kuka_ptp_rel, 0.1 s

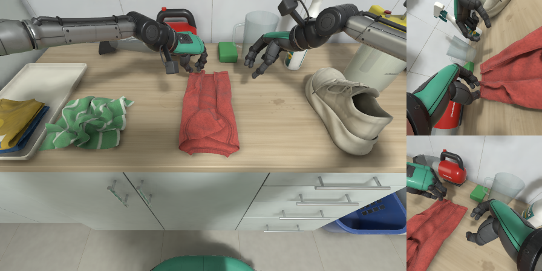R joints 86 49 -81 84 88 -45 33, 631 -144 959, -7 46 -89, 99 15 0, 39, tips 15 20 124, 24 74 125, 7 74 125, -10 41 66, -21 40 59. L joints 102 27 -109 73 100 -24 -26, 672 29 934, 38 -1 -93, -43 89 -19, 10, tips 15 -35 124, 24 -59 125, 6 -60 126, -10 -40 66, -22 -39 59. Torso joints 248. Base. Head 0 46. Camera 131 0 1292, 60 0 -80, 0 -100 0

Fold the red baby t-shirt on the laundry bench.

R: GRIP(39.0)
L: PTP_REL {A1 -0.30, A2 -0.11, A3 0.03, A4 -0.20, A5 -0.07, A6 0.15, A7 -0.12}
L: GRIP(6.0)
L: SET_thumb({thumb_x 0.4, thumb_y -5.2, thumb_z -1.8})
L: SET_index({index_x 0.0, index_y 2.8, index_z -0.3})
L: SET_middle({middle_x 0.0, middle_y 2.5, middle_z -1.1})
L: SET_ring({ring_x 0.0, ring_y -0.5, ring_z -1.1})
L: SET_little({little_x -0.1, little_y 0.0, little_z -1.1})
